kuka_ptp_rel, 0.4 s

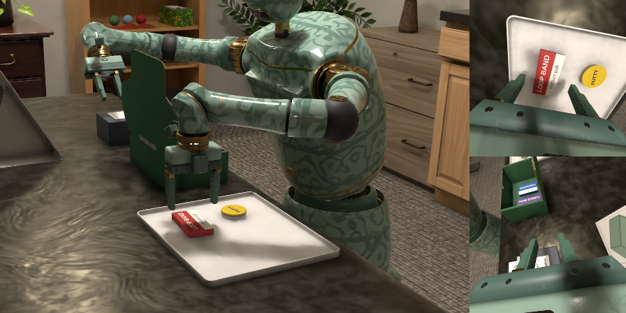R joints 105 70 -67 91 -84 104 -100, 586 -313 823, 0 70 -71, 100 0 0, 40. L joints 118 54 -87 93 128 -114 -18, 629 321 737, 0 -1 -100, -100 7 0, 86. Torso joints 52. Base. Camera 1227 1575 1294, -46 -83 -31, -88 48 3

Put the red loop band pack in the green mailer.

R: PTP_REL {A1 0.01, A2 -0.03, A3 0.00, A4 0.01, A5 -0.02, A6 -0.01, A7 0.05}
L: PTP_REL {A1 -0.27, A2 0.20, A3 0.24, A4 0.16, A5 -0.55, A6 0.47, A7 -0.50}
